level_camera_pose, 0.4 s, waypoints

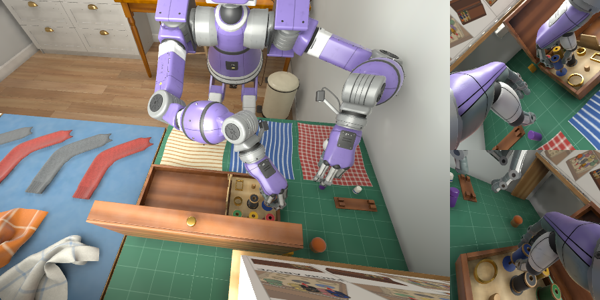R 124 545 230, 6 98 -20, 62 -19 -76, 21, tips 15 27 124, 24 62 125, 6 63 125, -10 43 56. L 259 493 287, -1 100 -3, 33 3 94, 37, tips 15 -21 125, 24 -73 126, 7 -73 125, -10 -40 66. Base. Camera 1379, 0 81 59, 100 0 0
R531636308506598480562481424021t500500500i500500500m500500500r500500500 L565623322499600497533503594037t500500500i500500500m500500500r500500500 B500500500

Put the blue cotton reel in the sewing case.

R531637307506598480562481424005t502510497i499494498m500497499 L565623322499600497534503594037
